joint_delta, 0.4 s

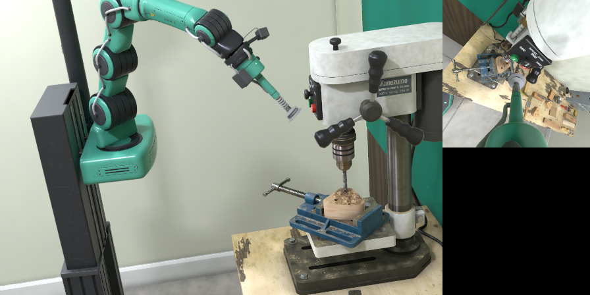R joints 45 19 -7 88 23 47 81, 535 -358 437, 59 -19 -78, 51 -67 54, 40. Torso joints 902. Camera 408 -1924 1094, -3 91 -42, 99 -2 -12

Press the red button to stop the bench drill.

R519421501568438522526500
